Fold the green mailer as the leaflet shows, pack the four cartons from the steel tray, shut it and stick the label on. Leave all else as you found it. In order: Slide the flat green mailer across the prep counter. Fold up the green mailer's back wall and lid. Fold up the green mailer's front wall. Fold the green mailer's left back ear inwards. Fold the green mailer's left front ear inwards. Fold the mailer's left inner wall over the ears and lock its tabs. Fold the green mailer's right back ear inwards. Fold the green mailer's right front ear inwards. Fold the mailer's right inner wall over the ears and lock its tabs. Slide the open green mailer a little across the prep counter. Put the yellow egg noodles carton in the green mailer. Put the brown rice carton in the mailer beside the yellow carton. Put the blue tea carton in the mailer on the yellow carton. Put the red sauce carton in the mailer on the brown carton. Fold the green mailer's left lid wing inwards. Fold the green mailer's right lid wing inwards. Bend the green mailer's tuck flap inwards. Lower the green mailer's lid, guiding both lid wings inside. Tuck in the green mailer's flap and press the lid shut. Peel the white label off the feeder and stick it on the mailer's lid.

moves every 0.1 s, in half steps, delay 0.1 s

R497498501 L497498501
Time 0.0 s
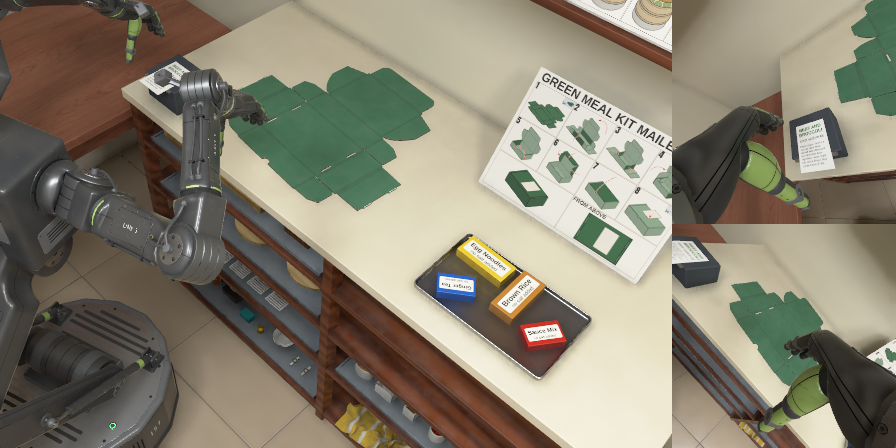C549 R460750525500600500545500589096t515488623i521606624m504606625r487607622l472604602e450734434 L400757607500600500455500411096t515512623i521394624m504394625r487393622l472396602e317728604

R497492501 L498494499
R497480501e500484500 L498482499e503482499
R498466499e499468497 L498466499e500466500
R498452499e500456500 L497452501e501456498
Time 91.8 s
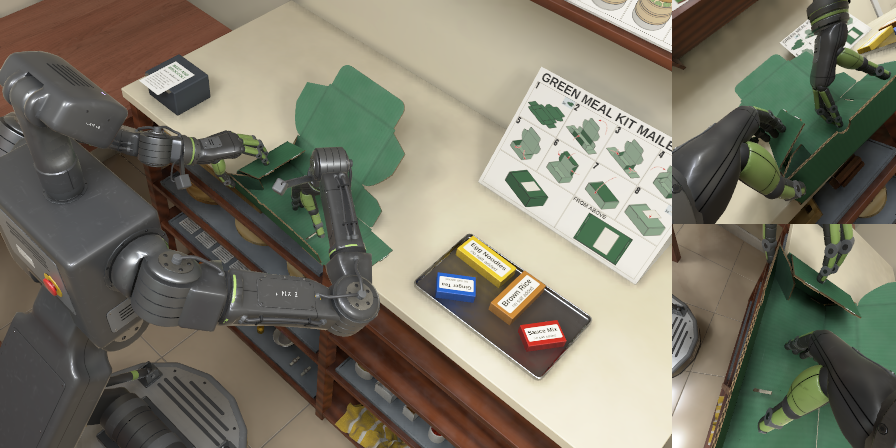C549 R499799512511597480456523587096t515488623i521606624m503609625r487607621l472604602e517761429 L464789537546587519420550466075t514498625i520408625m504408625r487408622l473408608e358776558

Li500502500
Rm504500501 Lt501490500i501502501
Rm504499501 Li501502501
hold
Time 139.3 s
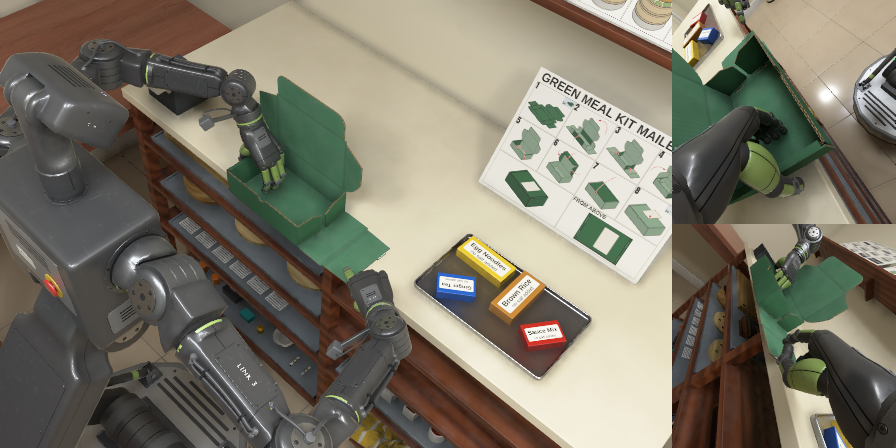C549 R530803461513585552460457581000t533578594i529610621m505540564r490537559l478538555e494755359 L467800545485598516431478569066t515494625i521413626m504413626r488412622l473412609e387742568

hold
Lm500498500
R500498503
R500504503 Lm499499500
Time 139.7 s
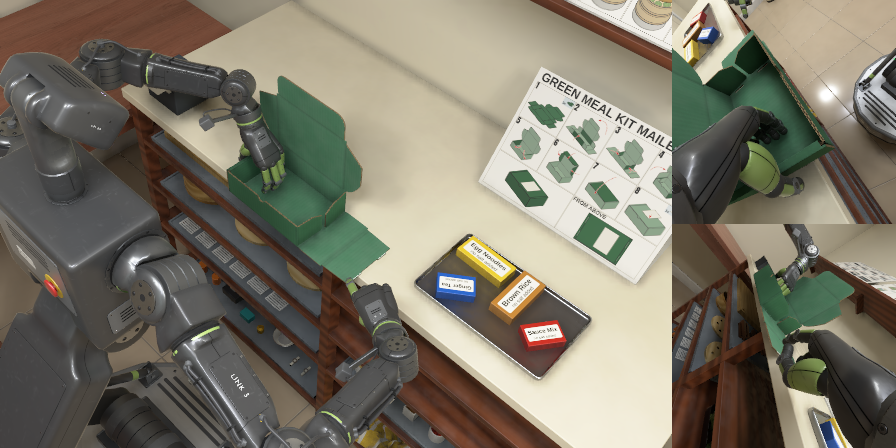C549 R531805457513581558455453576000t533578594i529610621m505540564r490537559l478538555e491761359 L467800545485598516431478569066t515494625i521412625m504412625r488412622l473412609e387742568

R500528506
R498550510 L490522504
R498554516
R497546523 Lm500499500
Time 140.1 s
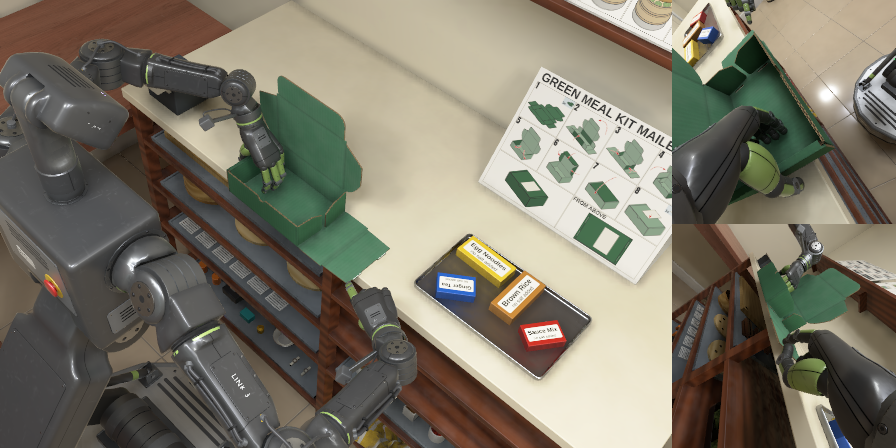C549 R531812459512581557455453576000t533578594i529610621m505540564r490537559l478538555e491767362 L467800545485598516431478569066t515494625i521413625m503412625r488412622l473411609e386742568

R495528532499498499500e509520521
R493508537e515508519
R494482528e513492507
R495460518e513480499
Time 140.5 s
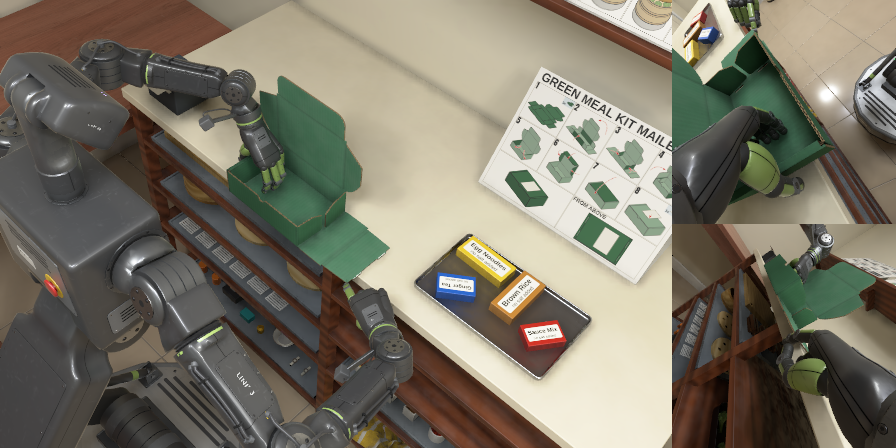C549 R530817464512581557454453576000t533578594i529610621m505540564r490537559l478538555e493770365 L467800545485598516431478569066t515494625i521413625m504412625r488412622l473411609e386742568

R497438520496494507500e530464505 Li500501500
R496428528491486514500 Lm501499500
R498426541490480518500e546490545
R497432552487478521500e545514568
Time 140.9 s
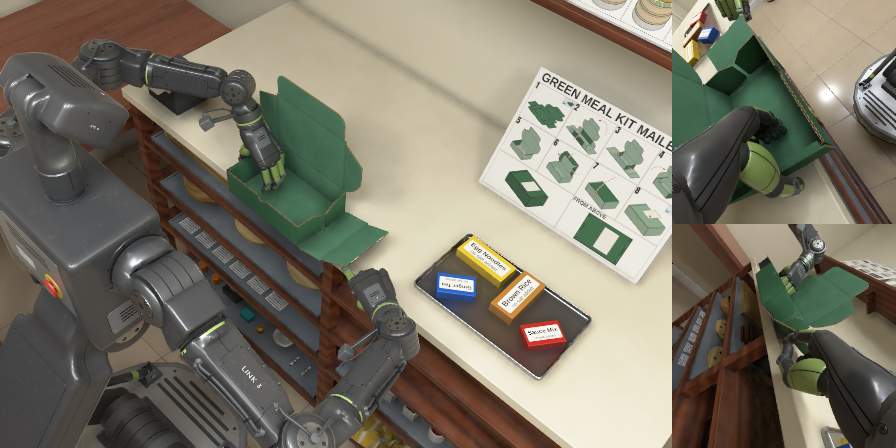C549 R530806469505583555453453575000t533578594i529609622m505540564r490537559l478538555e499764367 L467800545485598516431478569066t515494625i521413625m503412625r488412622l473411609e386742568

R491438561485476522500i500502499
R483442566487476524500
R473448570487476524500 Li500500501m500499501
R470454564490478521500
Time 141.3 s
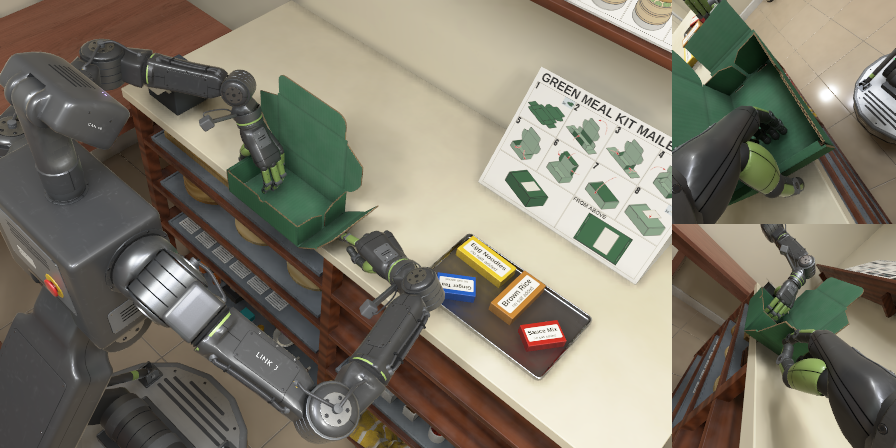C549 R526792483479587544447452570000t533578594i529609622m505540564r490537559l478538555e510768390 L467800545485598516431478569066t515494625i521413625m504412625r488412622l473411609e386742568

R479472539495486513500
R491488514498496504500
hold
Ri500506498
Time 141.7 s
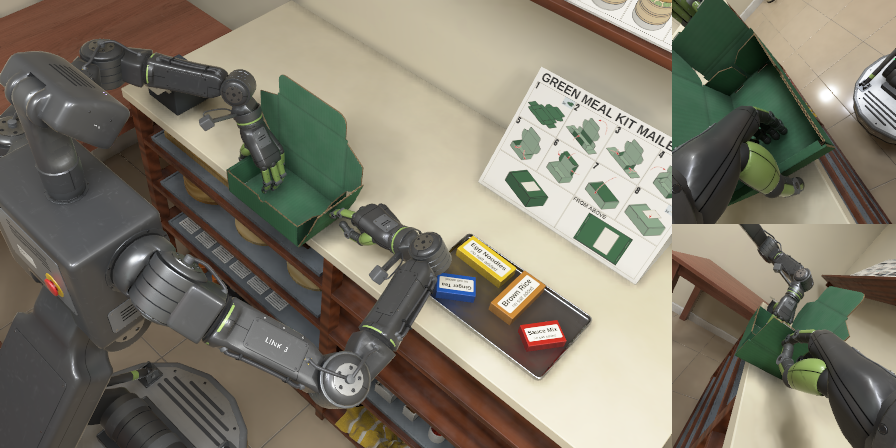C549 R522787489468587538445450567000t533578594i528606622m505540564r490537559l478538555e512769397 L468800545485598516431478569066t515494625i521413625m504413625r488412622l473411609e387742568

R499498501 L490522507503500509500
R503502497i501507498 L491522508497500514500
R504504493i501507497 L494520508494500520500i499500500
R503502494i501507497 L496520510491500522500
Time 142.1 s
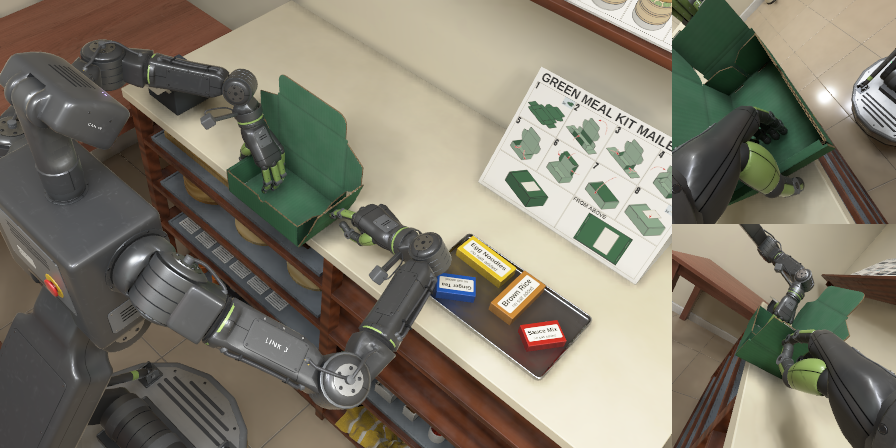C549 R523788489468587538446450567000t533578594i529609622m505540564r490537559l478538555e512769397 L468800545481598512432478570066t515494625i521413626m504413625r488412622l473411609e389743567

L496520510489500524500
L494520511488500522500i500499500
Ri500502500 L493520510490500521500m499498502
Ri500501500 Lr499499501
